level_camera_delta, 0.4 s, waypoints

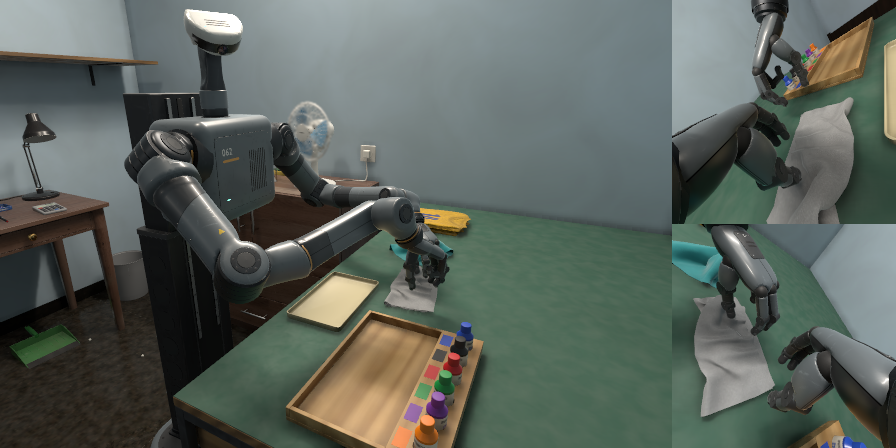R 216 454 874, 0 100 -1, 92 0 39, 45, tips 17 16 124, 26 77 125, 6 77 124, -13 40 67. L 244 485 1002, 9 96 -27, -29 29 91, 45, tips 18 -15 124, 26 -77 125, 6 -77 125, -13 -40 67. Base. Camera 536, 0 33 95, 100 0 0

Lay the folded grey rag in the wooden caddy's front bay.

R534506535501454500499t501500500i500500500r500500499 L455483521520542503499t499499499r500500501 B500500500
